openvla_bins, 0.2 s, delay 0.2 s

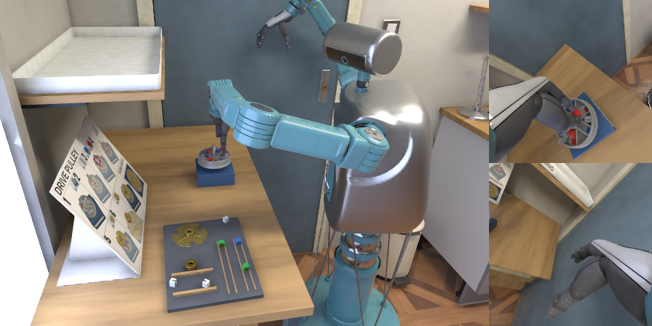R 117 -464 1489, -2 87 48, -98 -12 18, 96, tips 15 -12 123, 21 106 124, 4 106 125. L -73 -62 1271, 1 95 33, 18 32 -93, 2, tips 15 -33 124, 16 -57 125, 7 -44 64. Base. Camera 694, 2 -88 -48

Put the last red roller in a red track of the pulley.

128 128 128 128 128 128 255 128 128 128 128 128 128 128 128 128 128 129 129 127 128 127 0 128 128 128 128 128 128 128 128 128 128 128 128
